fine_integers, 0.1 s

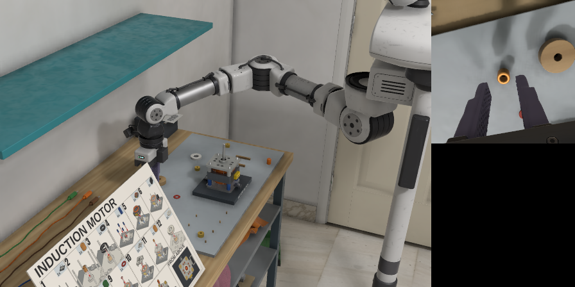R 793 126 874, 0 1 -100, -1 -100 -1, 30. Base. Camera 102 1380 1733, 33 -83 -46, -93 -38 2
79280,12601,87448,-31326,190,-36,2961,0,0,0

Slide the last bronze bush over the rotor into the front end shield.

79365,12529,86297,-31325,187,-41,2961,-15,7,-1
